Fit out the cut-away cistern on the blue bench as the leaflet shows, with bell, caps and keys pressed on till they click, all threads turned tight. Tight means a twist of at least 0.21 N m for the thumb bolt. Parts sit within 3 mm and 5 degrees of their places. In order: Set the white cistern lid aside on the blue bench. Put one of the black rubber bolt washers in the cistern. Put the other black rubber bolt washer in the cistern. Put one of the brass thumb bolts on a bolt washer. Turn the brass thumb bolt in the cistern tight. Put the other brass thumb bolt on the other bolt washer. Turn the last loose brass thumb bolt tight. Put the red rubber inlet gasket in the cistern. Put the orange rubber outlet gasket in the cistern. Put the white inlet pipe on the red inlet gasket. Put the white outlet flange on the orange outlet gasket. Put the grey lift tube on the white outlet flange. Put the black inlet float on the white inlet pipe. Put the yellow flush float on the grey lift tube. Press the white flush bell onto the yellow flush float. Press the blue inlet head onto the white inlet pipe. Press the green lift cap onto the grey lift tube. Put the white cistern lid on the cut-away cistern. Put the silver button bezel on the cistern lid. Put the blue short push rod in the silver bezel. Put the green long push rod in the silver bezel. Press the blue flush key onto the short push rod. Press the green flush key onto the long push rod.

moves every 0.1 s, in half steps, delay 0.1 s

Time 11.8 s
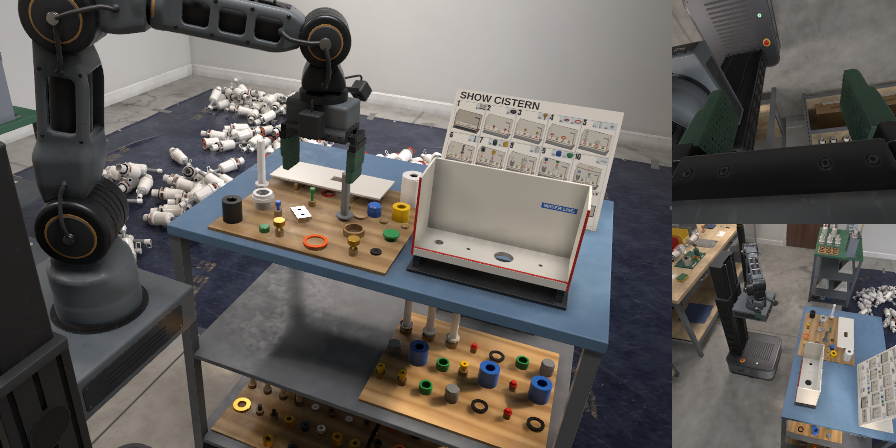C528 R501589458500600500591500459094e416533455

hold
B500500498
B500500493
B500500486
B500500478
B500500471
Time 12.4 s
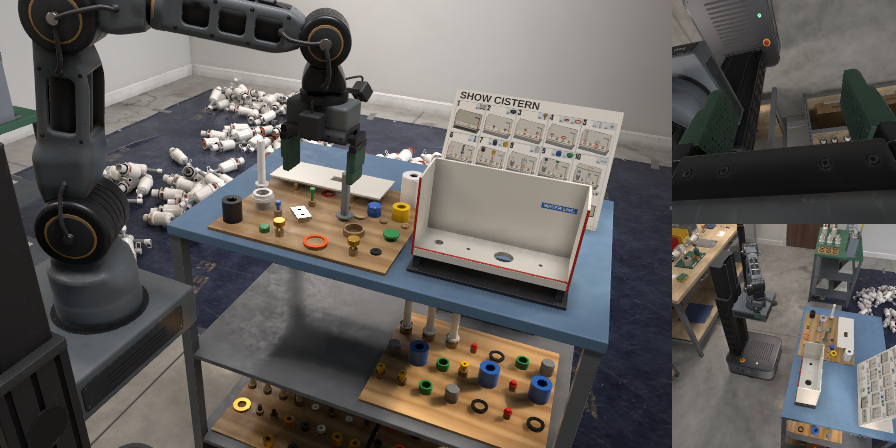C528 R501589457500600500591500458094e416533455

B500500465
R501500498 B500500459
B500500452
B500500447
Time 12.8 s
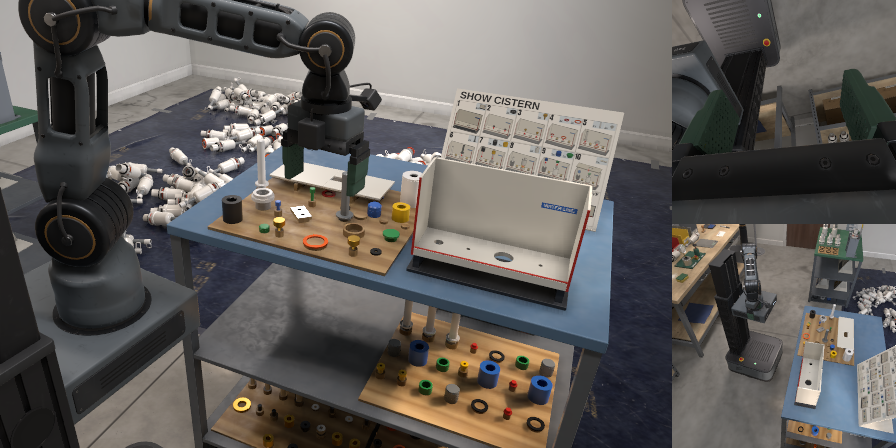C528 R502589447500600500586500449094e418533453

B500500440
B500500436
B500500431
B500500427
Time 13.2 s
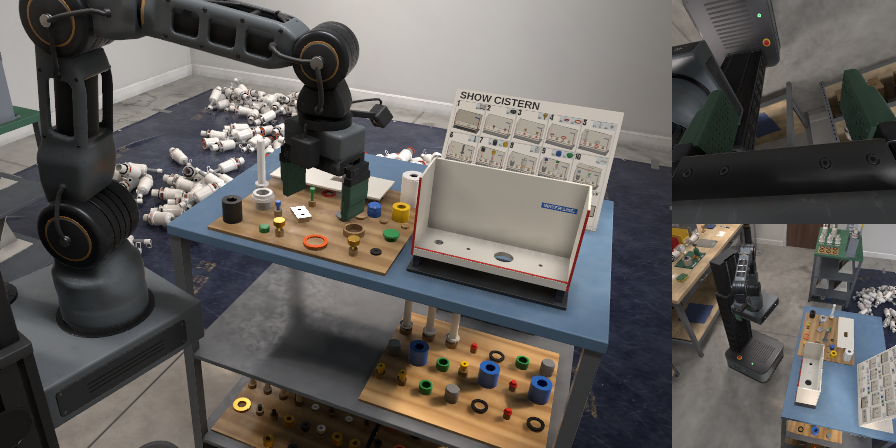C528 R502589430500600500576500436094e419533450

B500500424
B500500420
B500500416
B500500415
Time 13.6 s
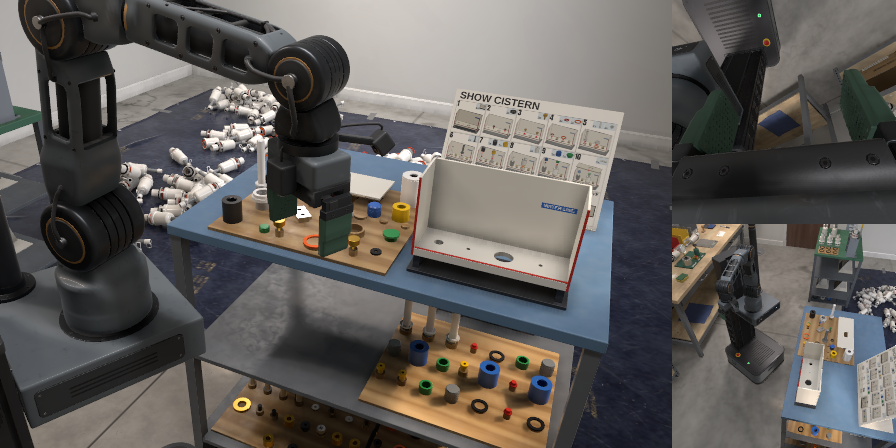C528 R497589408500600500561500420094e421533446

B500500414
R498500499 B500500411
B500500411
B500500411
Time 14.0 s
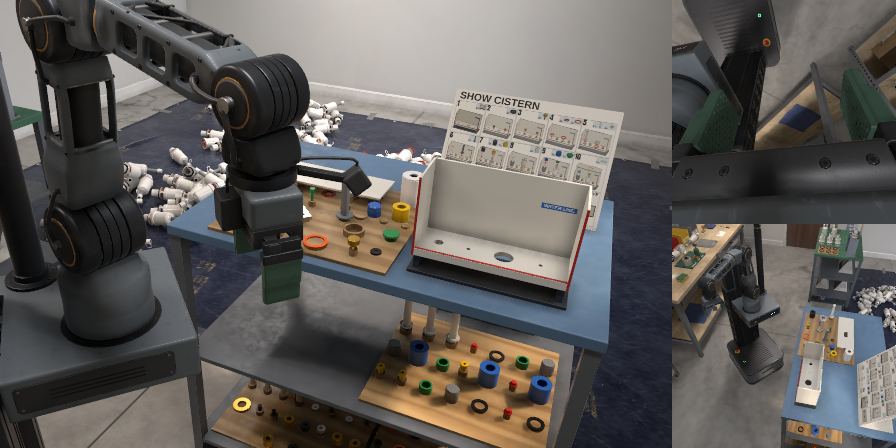C528 R486589385500600500539500408094e422533441

B500500413
B500500414
B500500415
B500500417
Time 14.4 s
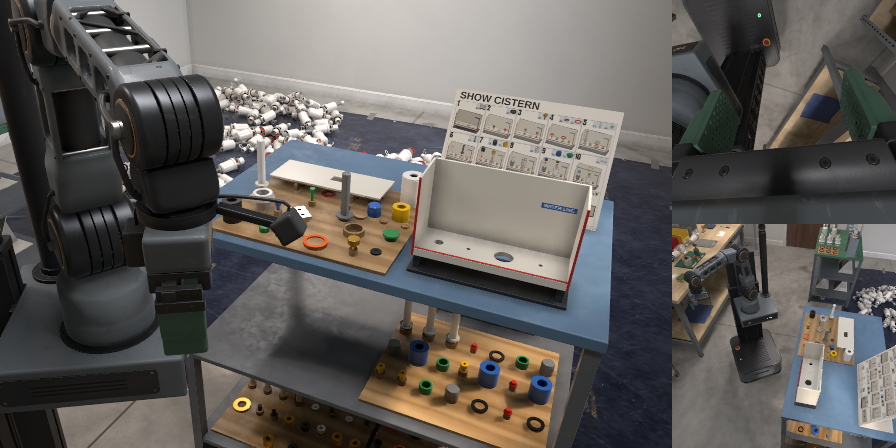C528 R469589366500600500514500401094e421533436

B500500420
B500500422
B500500427
B500500432
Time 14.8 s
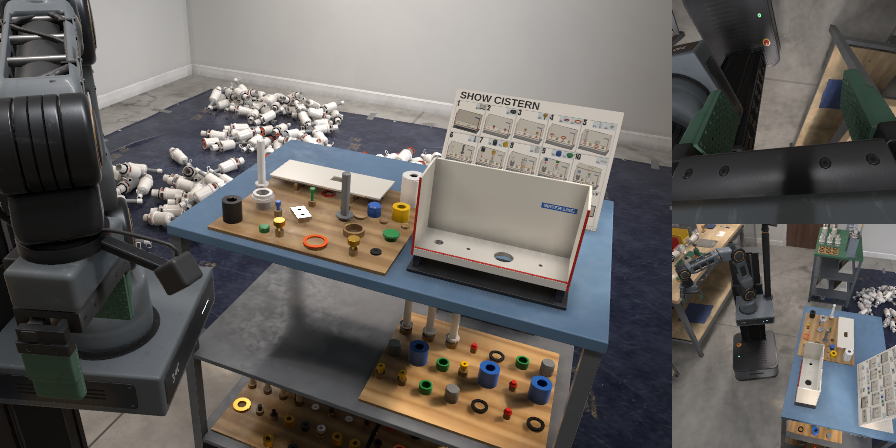C528 R449589352500600500491500400094e419533432

B500500437
B500500442
B500500449
R502500501 B500500454
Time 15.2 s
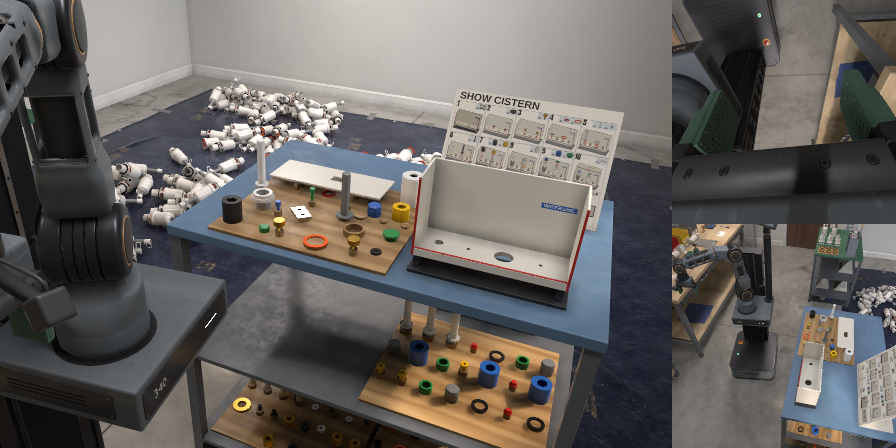C528 R432589345500600500473500404094e417533429

B500500460
B500500467
B500500474
B500500480
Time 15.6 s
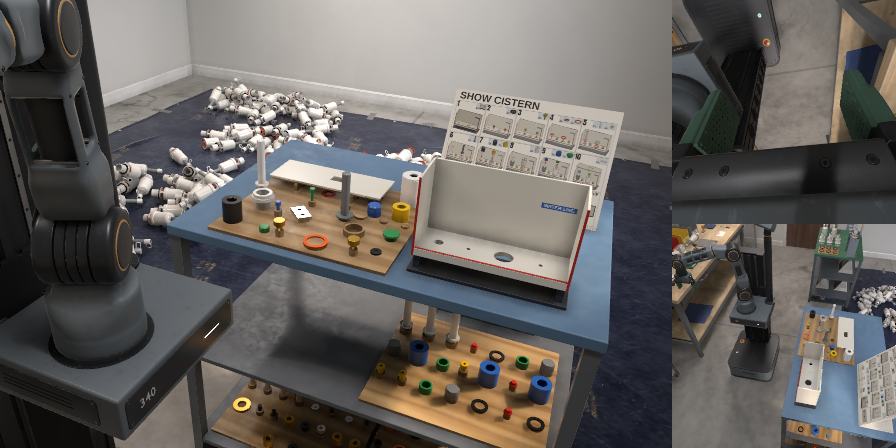C528 R421589342500600500461500408094e416533427

B500500487
R502500499
B507500499
B521500501
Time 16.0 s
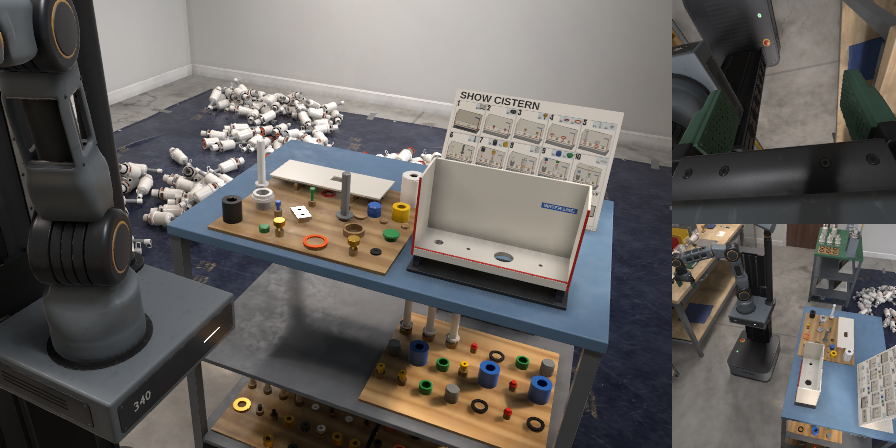C528 R416589341500600500458500409094e415533426

B537500501
B549500501
B556500501
B557500501
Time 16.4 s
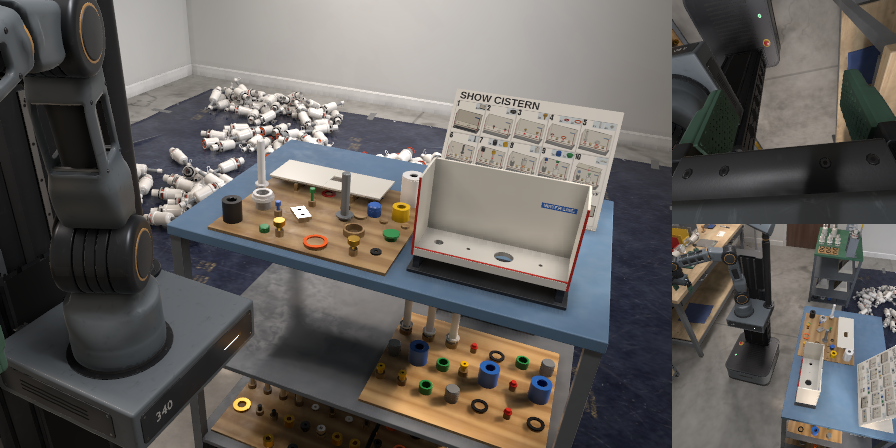C528 R428589336501600500458500409094e427533420

B553500501
R498498501 B543500501
B529500500
B513500500
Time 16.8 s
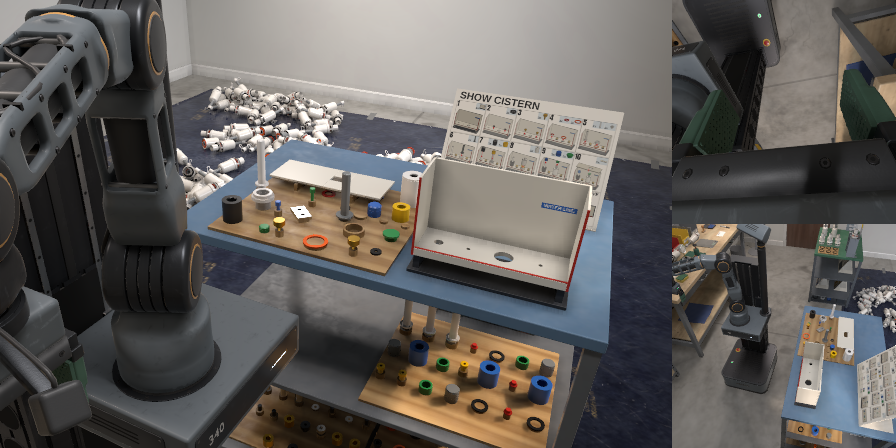C528 R449589326500600500458500409094e447533411

B504500503
B501500509
B503500517
B505500524
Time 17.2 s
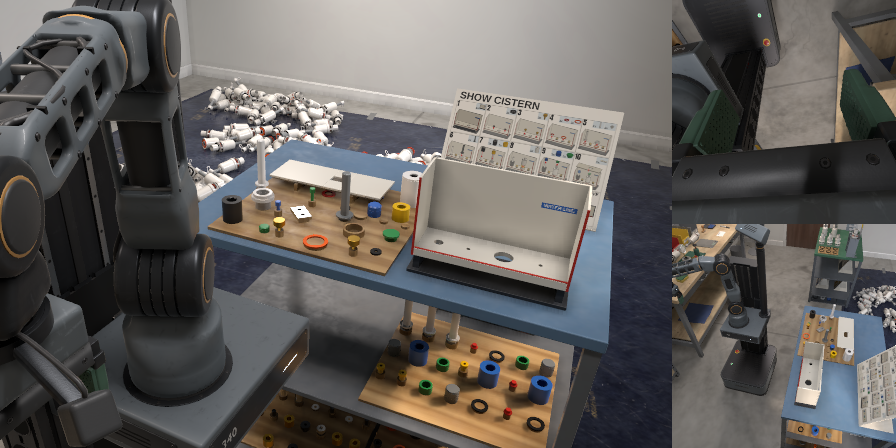C528 R453589325500600500459500409094e450533410

B506500531
R502500501 B507500537
B508501542
B510501549
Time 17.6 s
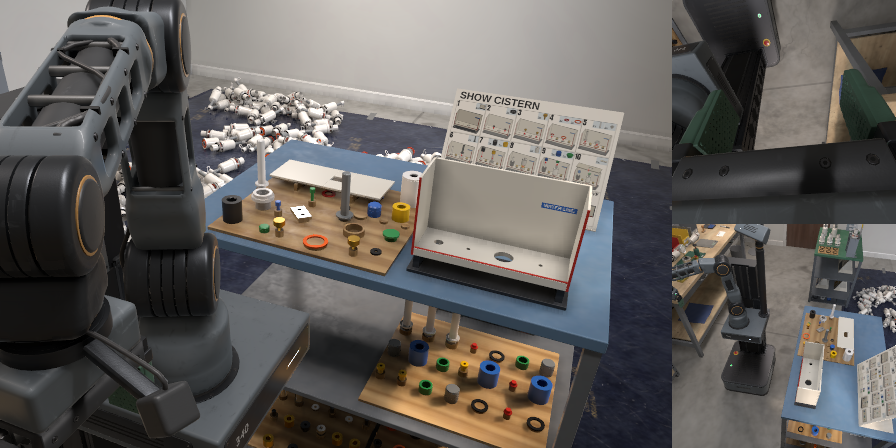C528 R463589326500600500466500406094e454533410

B511501554
B512501559
B513501563
B514501568
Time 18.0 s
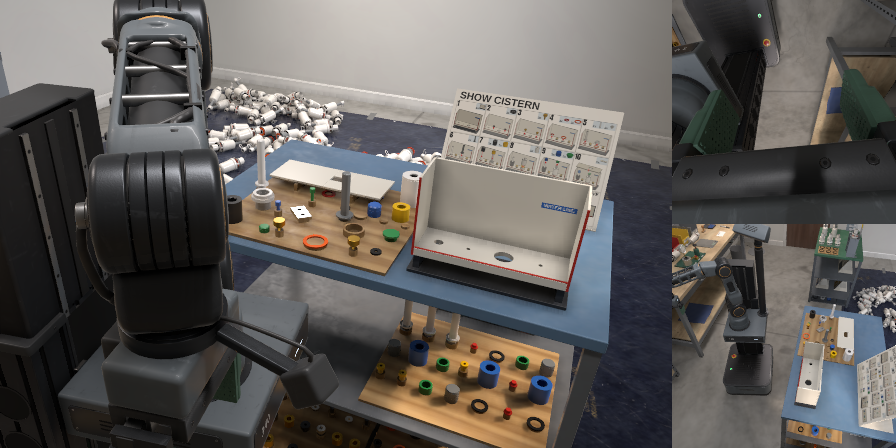C528 R483589330500600500481500402094e460533412

R502500501 B515501572
B516501577
B516501579
B517502583
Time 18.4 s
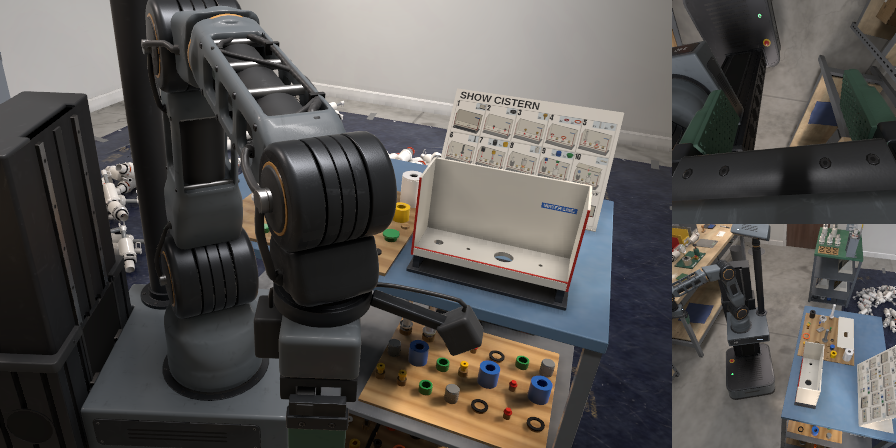C528 R507589339500600500502500400094e468533415

B517502585
B518502587
B518502585
B518502589
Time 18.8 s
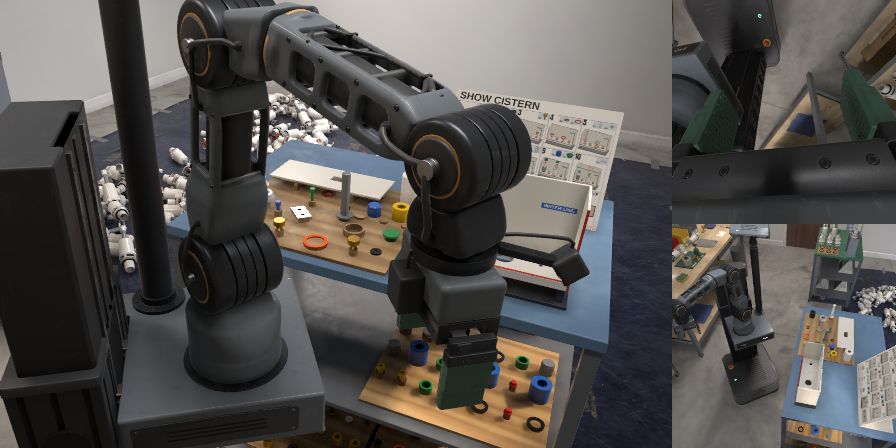C528 R533589357500600500526500404094e476533421

B518502589
B518502588
B518502585
B517502585
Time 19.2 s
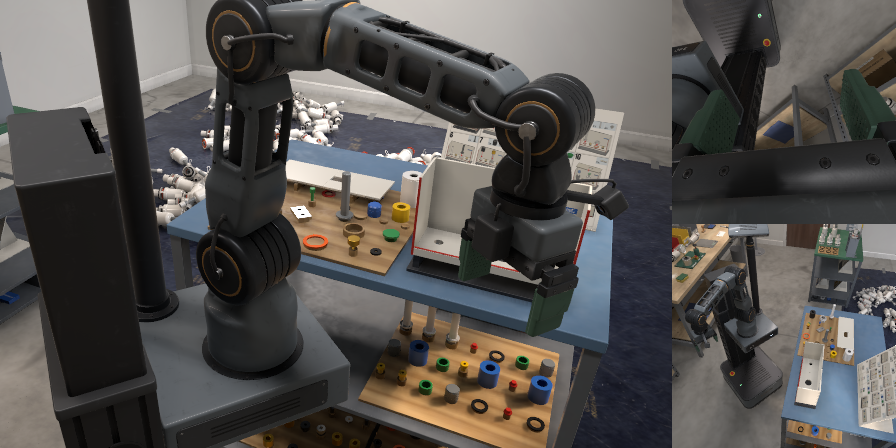C528 R554589382500600500550500414094e483533429

B517502583
B517502581
B516502578
B515502573
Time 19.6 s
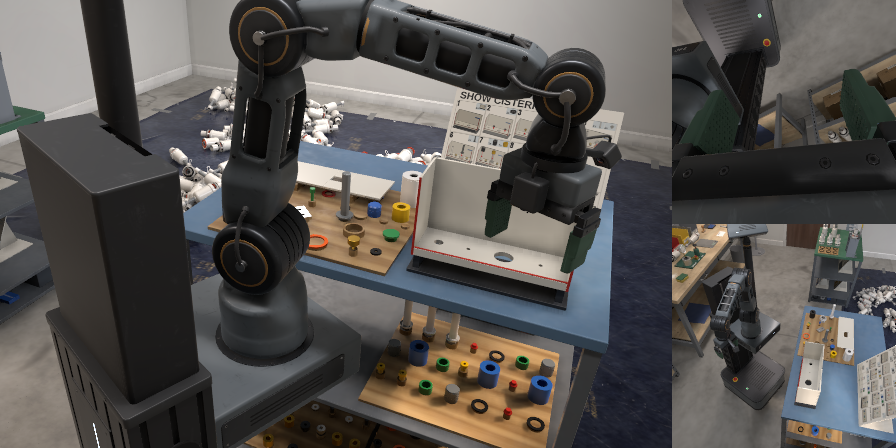C528 R568589410500600500570500428094e488533438

B514502569
B513502565
B512502562
B511502556
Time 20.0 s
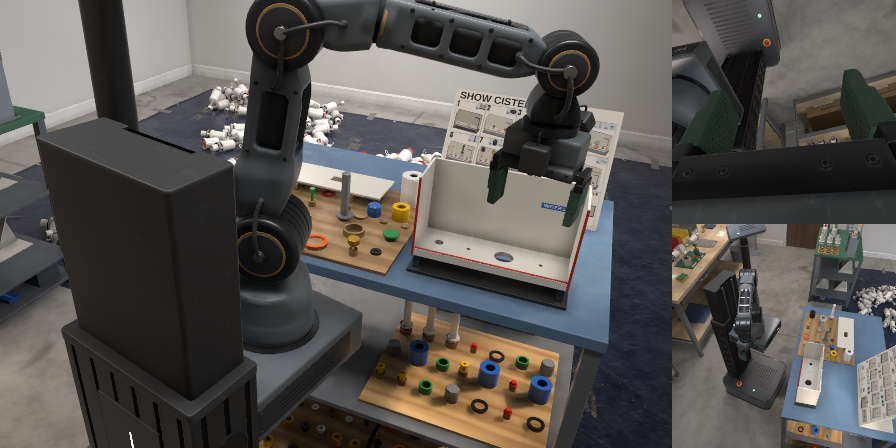C528 R574589436500600500583500444094e490533446

B510501551
B509501545
B508501539
R501500498 B506501533
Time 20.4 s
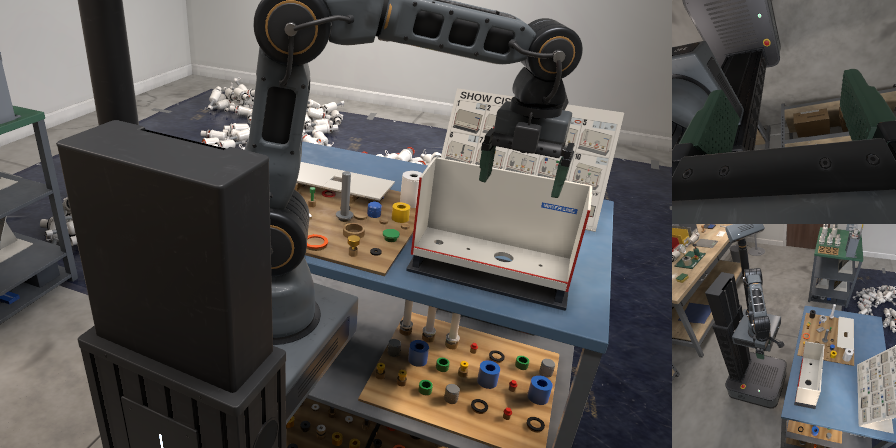C528 R575589455500600500591500458094e490533453

B505501527
B504501520
B503501514
R500500500 B501501507
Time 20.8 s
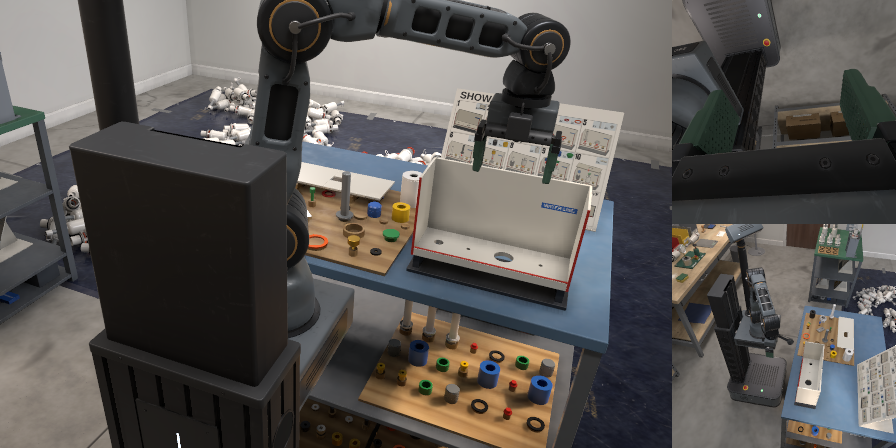C528 R575589465500600500594500465094e490533456

B507501502
B520501501
B534501497
B537500491
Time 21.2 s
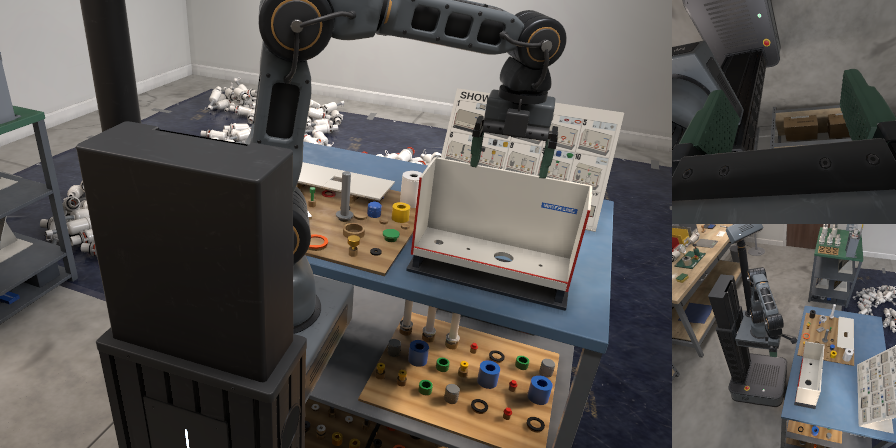C528 R575589470500600501595500468094e491533460

B529500489
hold
hold
hold
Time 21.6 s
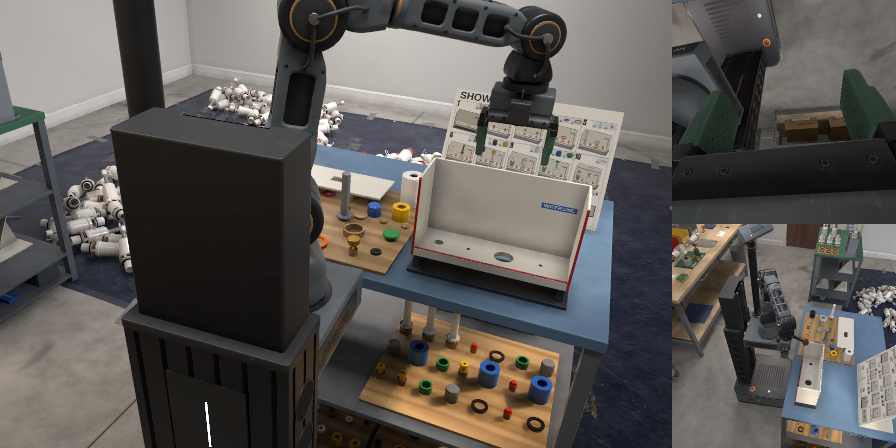C528 R580589481500600500594500466094e495533471

R500500500
hold
hold
hold
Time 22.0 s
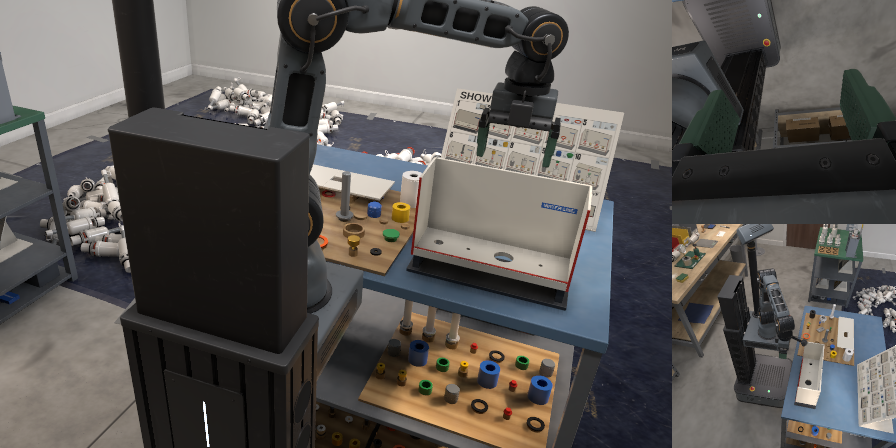C528 R579589480500600500594500466094e495533471

hold
hold
R499498502500500500467
R495490511500496500500
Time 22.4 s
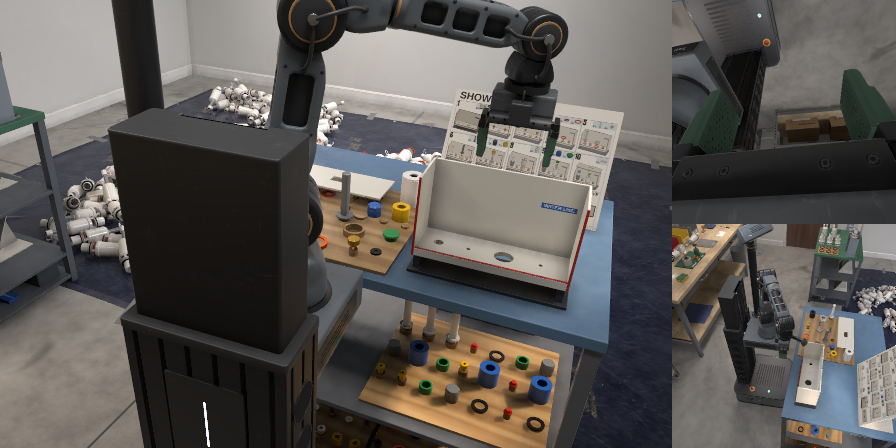C528 R579589480500600500594500466094e495533471

R487484523500492500500
R471500550500482500500
R457524575500474500500
R449536587500470500500
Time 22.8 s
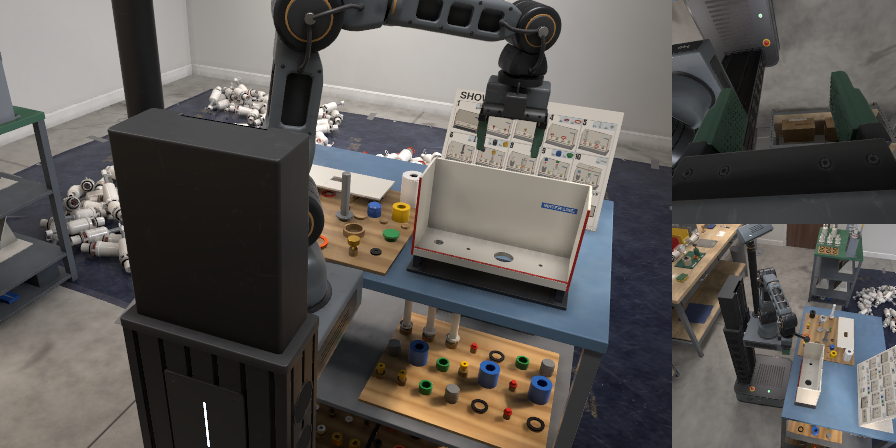C528 R576588485500600500596500472072e492533471

R449538589500470500500
R449538589500468500500
R449538589502468501500
R448538591502468501500
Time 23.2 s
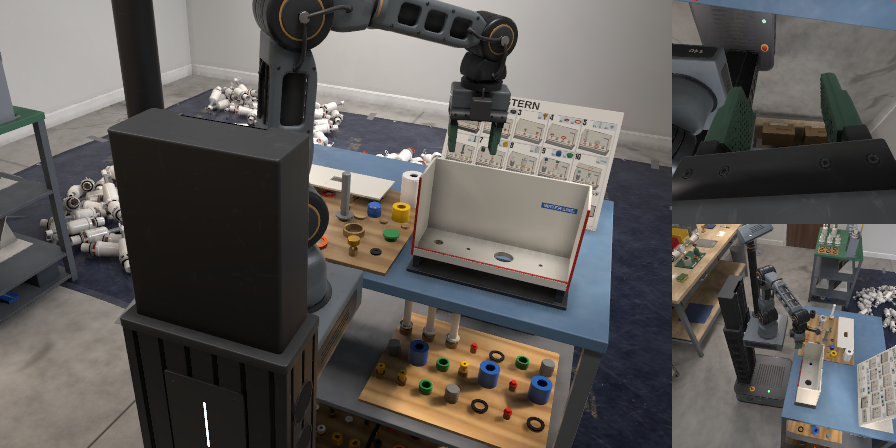C528 R566596503501600500600499494061e488533470

R448538591502468501500
R449538589500468500500
R449538589500470500500
R449538589501470502500
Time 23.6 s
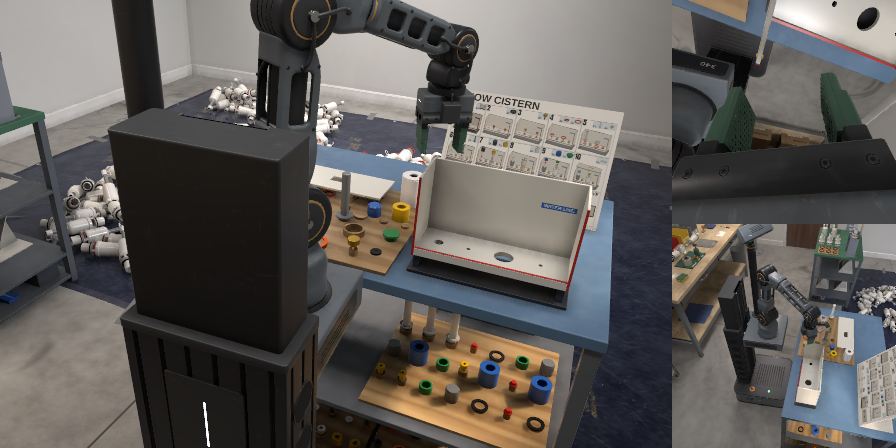C528 R555603522501600500599499517061e489533472

R450540592501468502500
R450538592502468501500
R448538593502468501500
R449538589502470501500
